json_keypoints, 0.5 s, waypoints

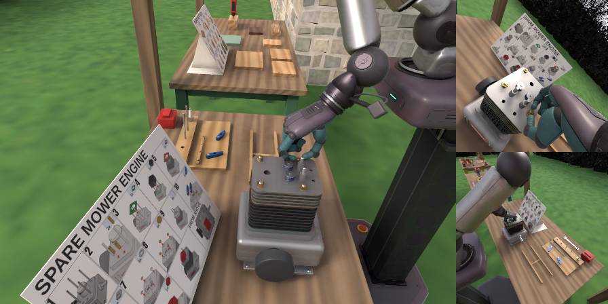R 394 240 216, 0 0 -100, 97 24 0, 4, tips 18 33 106, 18 61 108, 6 43 74, -10 40 64, -22 39 58. Base. Camera 532 787 628, 3 -81 -59, -100 -6 3
{"arm": {"points": [393.5, 240.2, 336.2, 382.0, 237.2, 216.2, 405.6, 243.0, 216.3], "thumb": [18.0, 32.8, 106.3], "index": [18.3, 61.4, 108.2], "middle": [6.1, 43.0, 73.6], "ring": [-10.2, 40.2, 64.5], "little": [-21.8, 39.2, 58.4]}, "base": [0.0, 0.0, 0.000]}

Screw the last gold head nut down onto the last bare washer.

{"arm": {"points": [393.1, 239.4, 336.7, 383.3, 239.7, 216.7, 403.3, 240.1, 216.7], "thumb": [17.5, 36.2, 105.9], "index": [18.3, 56.4, 108.2], "middle": [5.8, 43.1, 74.0], "ring": [-10.2, 40.2, 66.1], "little": [-21.6, 39.2, 58.5]}, "base": [0.0, 0.1, 0.000]}
